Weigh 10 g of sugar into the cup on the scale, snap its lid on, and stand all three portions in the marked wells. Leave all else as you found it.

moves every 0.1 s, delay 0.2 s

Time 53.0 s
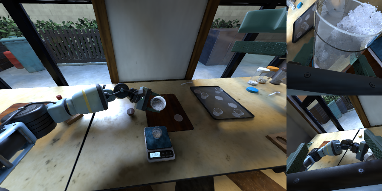C539 R543507296425506566563537568110e627568253 L526583340591542503471569433065e412565297 E507539

L482462508498495498500
L468476512497491497500
L456488517495487495500
L449494519495485493500e460498480
L447499520494485493500e462500478
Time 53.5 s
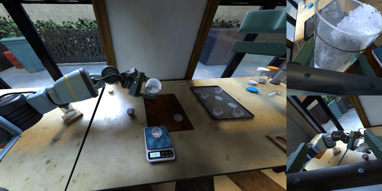C539 R543507296425506566563537568110e627568253 L514568345592538513483566427065e401558294 E507539

L447498521494484494500
L447498521494484494500
L446499520494485494500
L445499520494485494500
L445499520494484494500
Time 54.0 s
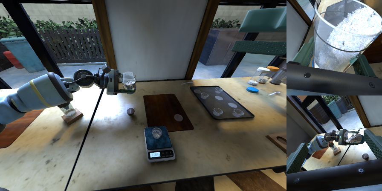C539 R543507296425506566563537568110e627568253 L485567356589529535513557419065e383558281 E507539

L446499520494484494500
L446499520494484494500
L446499520494484494500e485494483
L445499520494484494500e487492485
L444498520494484494500
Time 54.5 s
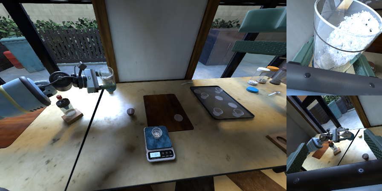C539 R543507296425506566563537568110e627568253 L452567368577525559546543422066e372557270 E507539

L445499519494485494500
L445500519494485494500
L444500520494484494500
L444499520494484494500
L444499519494484494500
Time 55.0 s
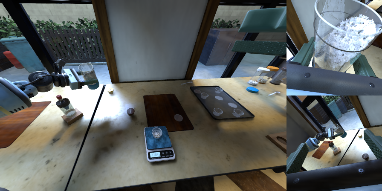C539 R543507296425506566563537568110e627568253 L425567378562525575569529433065e368555264 E507539

L444500518494484494500
L444500518494484494500
L444500519494484494500e502491504
L445500518494484495500e504492507
L446500518494484495500e507496511
